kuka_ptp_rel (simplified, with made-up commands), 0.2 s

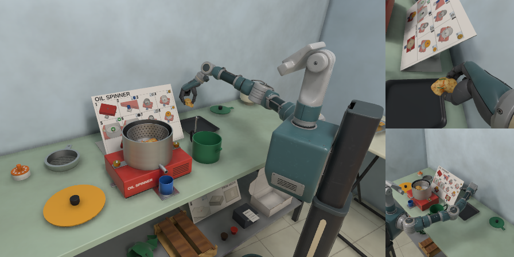R joints 90 38 -72 42 97 -71 -37, 733 -294 932, 0 0 -100, 79 61 0, 26, tips 15 22 125, 24 64 126, 6 63 125, -10 41 65, -22 39 59. Torso joints 564. Base. Camera -85 820 1488, 50 -73 -46, -80 -59 6

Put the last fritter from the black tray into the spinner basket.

PTP_REL {A1 5.13, A2 -0.75, A3 -2.13, A4 -0.18, A5 0.94, A6 -3.56, A7 2.16}
GRIP(22.6)
